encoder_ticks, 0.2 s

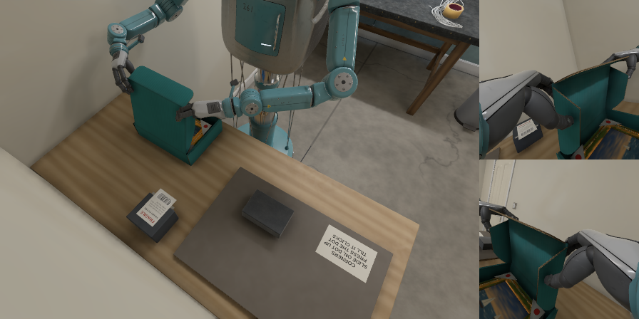R joints 23 39 -9 81 103 -51 -39, 539 -267 230, 22 65 -73, 79 33 53, 50, tips 15 14 125, 21 79 125, 4 79 125. L joints 48 30 -66 89 40 -10 43, 540 -15 231, 21 -71 -67, -78 30 -56, 50, tips 14 -14 124, 21 -79 125, 4 -80 125. Torso joints 467. Base. Camera 942 468 922, -43 -30 -85, -55 84 -1
2306,2490,1942,2969,3218,1465,1600,50,15,14,125,21,79,125,4,79,125,2594,2389,1292,3063,2503,1939,2540,50,14,-14,124,21,-79,125,4,-80,125,467,0,0,2048

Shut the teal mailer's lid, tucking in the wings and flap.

2308,2485,1938,2968,3218,1472,1631,38,16,23,125,21,71,125,4,71,125,2582,2375,1314,3061,2513,1915,2545,40,15,-22,124,21,-71,125,4,-72,125,466,0,0,2048
